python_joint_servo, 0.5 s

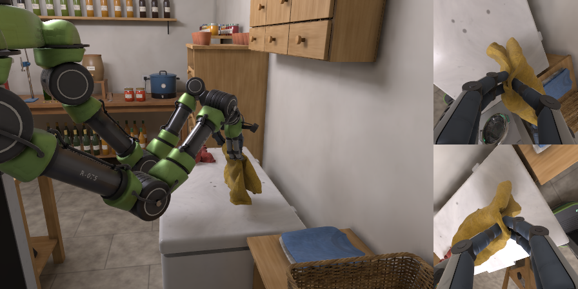R joints -41 44 85 12 -76 162, 598 255 1100, 19 15 -97, -48 -84 -23, 0, tips 0 -12 145, 12 2 147, -12 6 147. L joints 30 29 114 49 -104 142, 581 388 1102, 24 -9 -97, 78 -58 25, 2, tips 0 15 146, 12 -4 148, -12 -5 147. Torso joints 617. Base. Camera 376 -730 1484, 14 94 -32, 99 -14 1
right.servo_j([-0.715, 0.772, 1.478, 0.203, -1.334, 2.832])
right.gripper.move(0.000)
right.move_thumb(0.000, -0.012, 0.145)
right.move_index(0.012, 0.002, 0.147)
right.move_middle(-0.012, 0.006, 0.147)
left.servo_j([0.530, 0.505, 1.998, 0.851, -1.815, 2.475])
left.gripper.move(0.002)
left.move_thumb(0.000, 0.015, 0.146)
left.move_index(0.012, -0.004, 0.148)
left.move_middle(-0.012, -0.005, 0.147)
torso.move(0.617)
base.move(0.000, 0.000, 0.000)

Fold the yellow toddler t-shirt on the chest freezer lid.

right.servo_j([-0.701, 0.769, 1.480, 0.213, -1.335, 2.819])
right.move_thumb(0.000, 0.016, 0.129)
right.move_index(0.012, -0.021, 0.133)
right.move_middle(-0.012, -0.017, 0.135)
left.servo_j([0.510, 0.509, 1.994, 0.834, -1.804, 2.478])
left.gripper.move(0.000)
left.move_thumb(0.000, -0.017, 0.128)
left.move_index(0.012, 0.021, 0.133)
left.move_middle(-0.012, 0.018, 0.134)
